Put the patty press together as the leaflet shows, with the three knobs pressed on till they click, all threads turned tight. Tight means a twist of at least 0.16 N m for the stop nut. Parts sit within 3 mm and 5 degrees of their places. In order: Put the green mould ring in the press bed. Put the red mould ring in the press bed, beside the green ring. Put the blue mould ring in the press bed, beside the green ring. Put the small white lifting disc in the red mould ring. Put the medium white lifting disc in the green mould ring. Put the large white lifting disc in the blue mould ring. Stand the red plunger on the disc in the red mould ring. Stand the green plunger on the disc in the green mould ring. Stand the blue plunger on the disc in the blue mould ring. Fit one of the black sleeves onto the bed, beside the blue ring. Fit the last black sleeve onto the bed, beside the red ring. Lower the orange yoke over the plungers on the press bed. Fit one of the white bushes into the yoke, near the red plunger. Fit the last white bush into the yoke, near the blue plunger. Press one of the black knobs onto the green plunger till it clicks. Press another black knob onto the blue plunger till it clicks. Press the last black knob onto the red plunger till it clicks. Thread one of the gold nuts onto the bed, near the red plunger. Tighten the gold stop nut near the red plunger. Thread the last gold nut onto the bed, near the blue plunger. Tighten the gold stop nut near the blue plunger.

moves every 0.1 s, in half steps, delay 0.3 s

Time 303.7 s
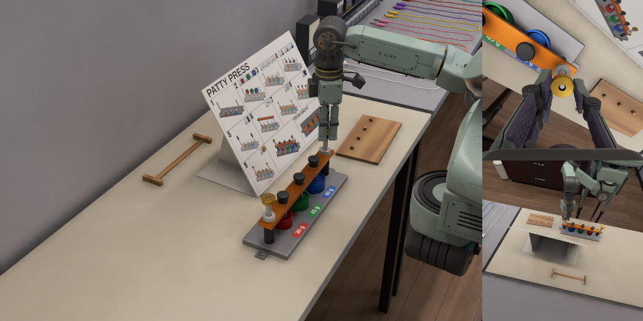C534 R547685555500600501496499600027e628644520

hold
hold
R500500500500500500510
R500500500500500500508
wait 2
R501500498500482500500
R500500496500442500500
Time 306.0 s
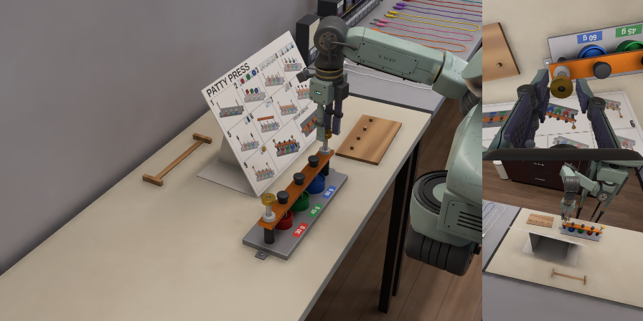C534 R547684554500600500434500424035e627650523

R500500500500392500500e501498498
R500500500500390500500e499508504
R500500500500390500500e500500500
R500500500500392500500e500500500
R500500500501390498500e499492497
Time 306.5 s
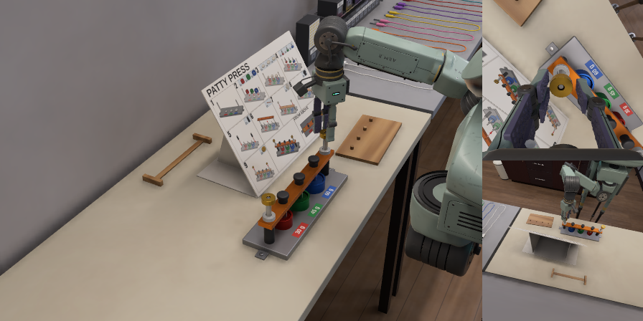C534 R546684554500600500528500404035e627649523

R500500500500390500500
R500500500500390500500e500498500
R500500500500390500500e500500500
R500500500501390498500e500490496
R500500500500390500500e497502501
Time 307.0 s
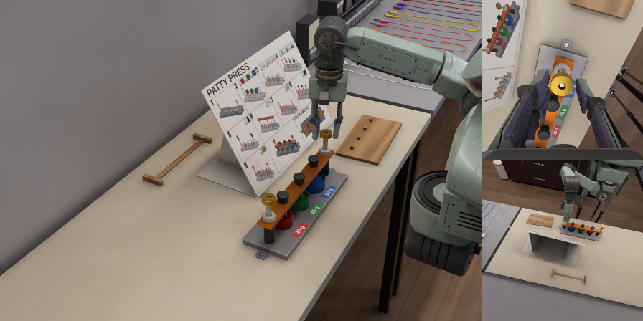C534 R546684554499600500599501483035e627650523

R502500501500392500500
R500500500500408500500
R500500500500448500500
hold
R500500500
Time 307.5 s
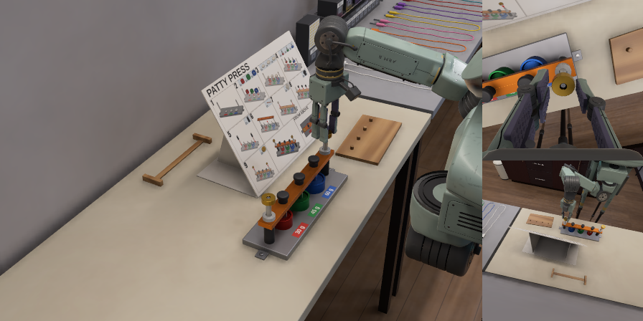C534 R547684554500600500568500573035e627651524

R500502500501502498489
hold
R500500500500500500500
hold
hold
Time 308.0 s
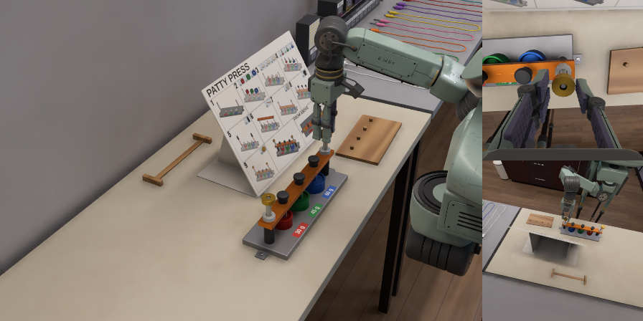C534 R547684554500600500557499582033e627654525

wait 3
R497498497498544499500
R497498497497590501500e503466486
R499500497499610502500
R499500497500612500500
R499500497500610500500
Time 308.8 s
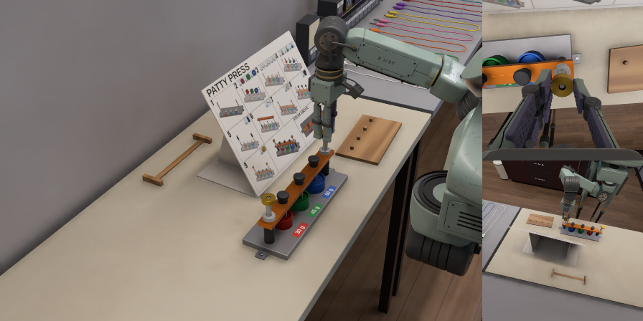C534 R547685555501600500566499575028e627653525

R499498497500608500500e501486492
R499498497500610500500e501496496
R499498497500608500500e502504501
R501498498500612500500e500498500
R501498498499610502500e502502501
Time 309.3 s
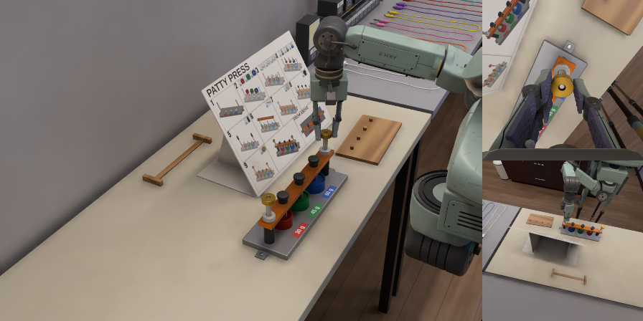C534 R547685554500600500600500494028e628644521

R501500498500610500500e503500499
R501500498500612500500e500502500
R501500498500610500500e501498498
R503500499500610500500e502502501
R503498497500608500500e503498499
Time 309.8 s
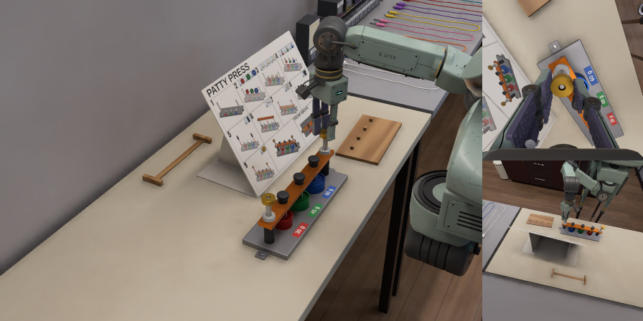C534 R546685554500600500539500408028e628644521

R503498497500608500500e500502500
R503498497498612499500e501498498
R503500497498612499500e499502502
R503500497498608499500e501496498
R503500497498610499500e499502502
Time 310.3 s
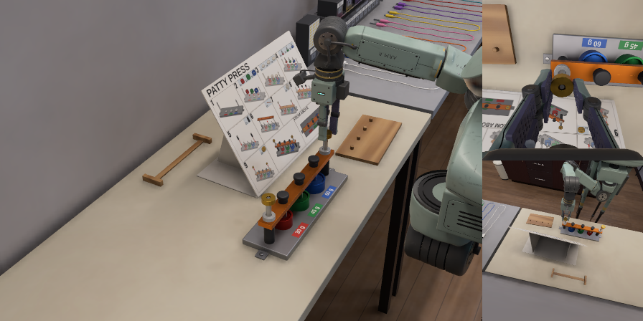C534 R546685555499600501444500417027e628645521

R502500494498610499500e501498498
R502500494498610499500e499504502
R502500494498608499500e500500500
R502500494498608499500e499504502
R502500494498608499500e501498498
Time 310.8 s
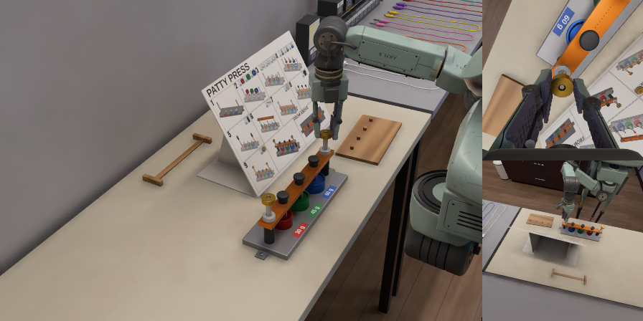C534 R546685555500600501400500494027e628644520

R502498494498610499500e500500500
R502498494497610501500e501498498
R502498494497602501500e501494496
R500498494498566499500
R500498494498526499500
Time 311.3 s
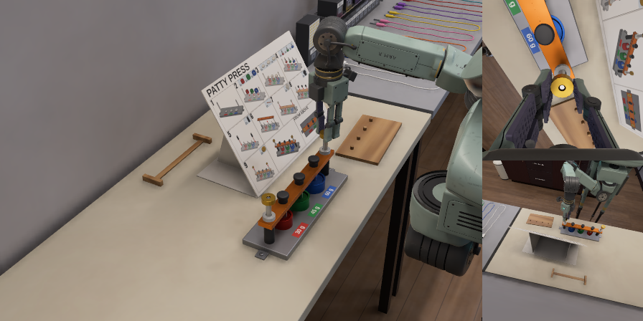C534 R546685555500600501450499587027e628644521

hold
hold
R501500498500500500500
hold
hold
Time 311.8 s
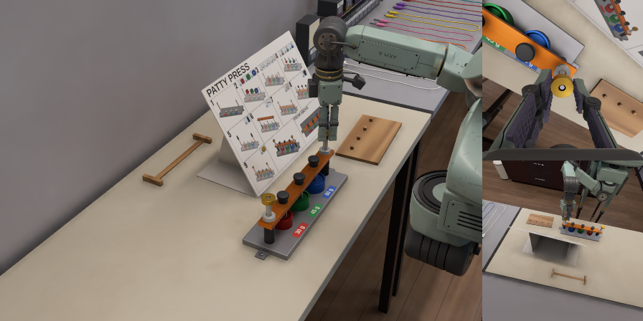C534 R547685555500600501497499600027e628643520

hold
R500500500500500500500
hold
hold
hold
R500500500500500500510
R500500500500500500507
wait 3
R501500498498470499500
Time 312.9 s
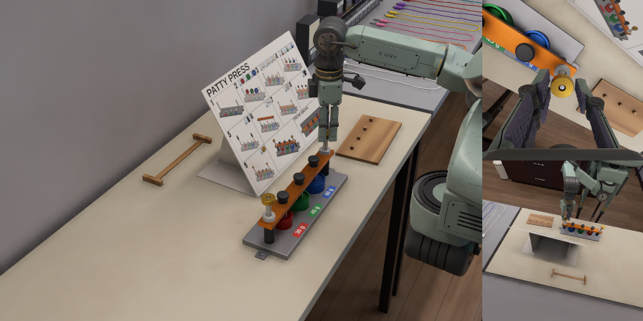C534 R547685555500600501498499600035e628643520

R500498496498424499500
R500500496500394500500
R501500498500386500500
R500500500500388500500e500514506
R500500500500388500500e499504502
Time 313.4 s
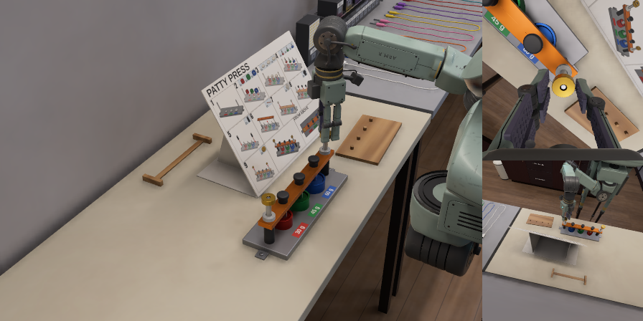C534 R547685554500600500473500596035e628645521

R500500500500386500500e501496498
R500500500500388500500e500500500
R500500500500386500500e501496498
R500500500500386500500
R500500500500390500500e500500500
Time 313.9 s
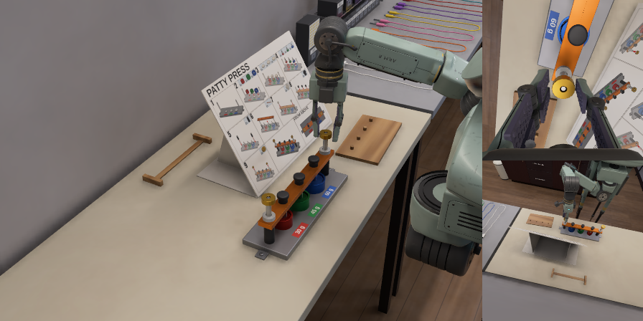C534 R547685554500600500401500515035e627649523

R500502500500388500500e500500500
R500500500500390500500e501492496
R500500500500388500500e499504502
R500500500500386500500e501494496
R500500500500388500500e500500500
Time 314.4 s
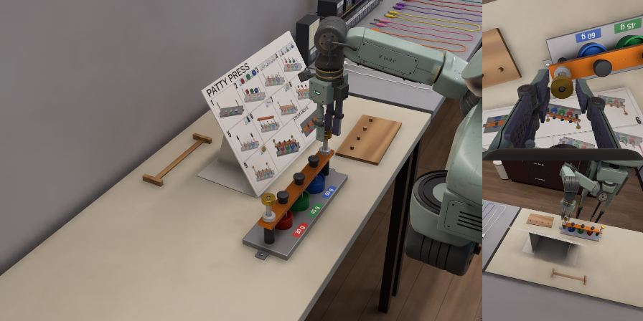C534 R547685554500600500436500423035e627650523

R500498500500418500500
R500500500500462500500
hold
R500500500500500500488
hold
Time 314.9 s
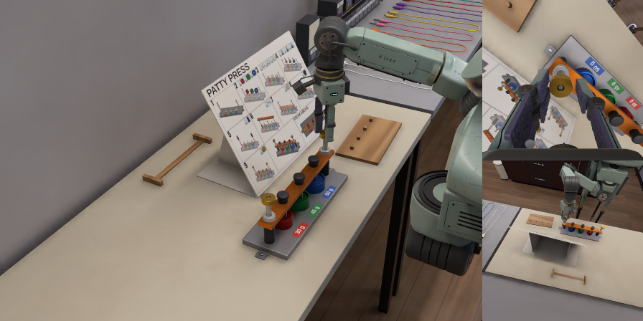C534 R547685554500600500520500402035e627650523

hold
hold
hold
hold
hold
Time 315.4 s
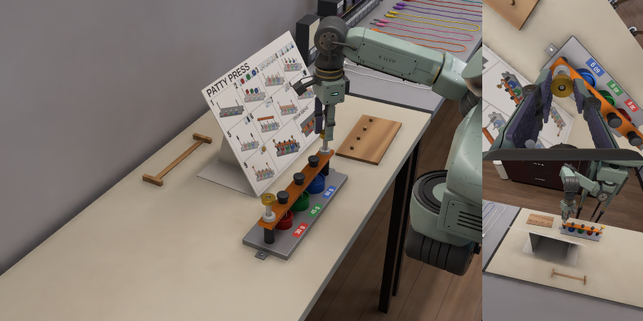C534 R547685555500600500521500402028e627651524

hold
R501500498500542500500
R501500498500584500500
R501500498500602500500
R501500498498602499500
R501500498498602499500e500490496
R501500498500604500500e500500500
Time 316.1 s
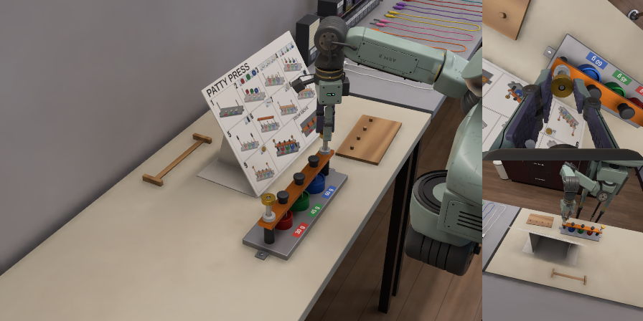C534 R546685554500600500491500400027e628648522

R501500498500604500500e501508503
R503500499500604500500
R503500497498602499500e500500500
R503500497498604499500e500500500
R503500497498604499500e500510504
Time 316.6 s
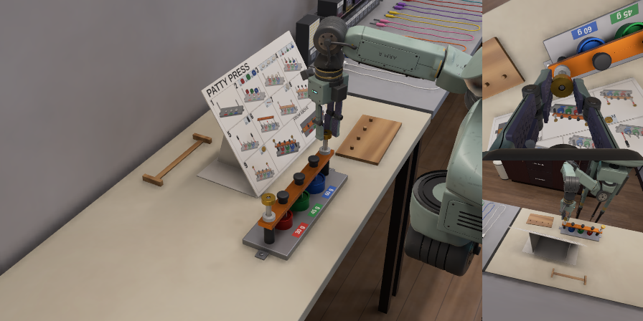C534 R546685555500600501415500448027e628645521

R503500497500606500500e503500499
R503500497500604500500e502502501
R503500497498602499500e503500499
R501500496497604501500e501498498
R501500496500598500500e503502499
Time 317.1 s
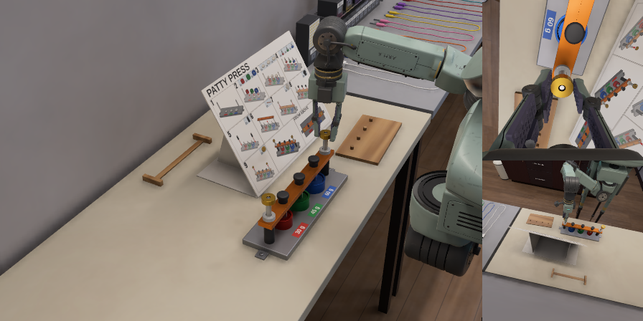C534 R546685555500600501408500539027e628644521

R502500494498564499500
R500500496498524499500
R500500496
hold
R500500496498502499500
